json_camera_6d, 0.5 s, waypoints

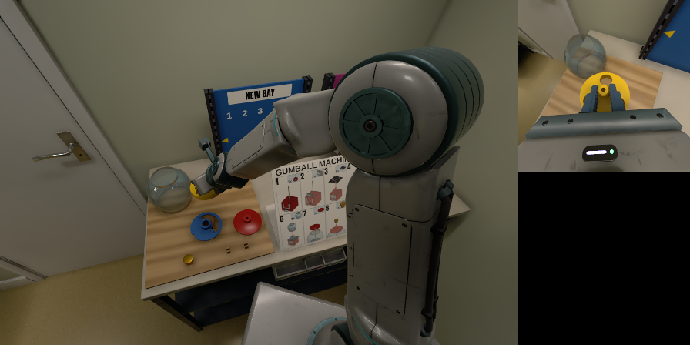R -163 25 694, -47 13 87, 73 -50 47, 21. Base. Head 15 49. Camera 766, 0 -66 -75
{"arm": {"position": [-0.163, 0.025, 0.694], "rotation": [-0.496, -0.858, -0.135, 0.732, -0.497, 0.466], "gripper": 0.021}, "base": [0.000, 0.000, 0.000], "head": [0.270, 0.851]}

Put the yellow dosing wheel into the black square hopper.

{"arm": {"position": [-0.004, -0.088, 0.669], "rotation": [-0.488, -0.871, -0.053, 0.770, -0.458, 0.444], "gripper": 0.000}, "base": [0.000, 0.000, 0.000], "head": [0.269, 0.851]}
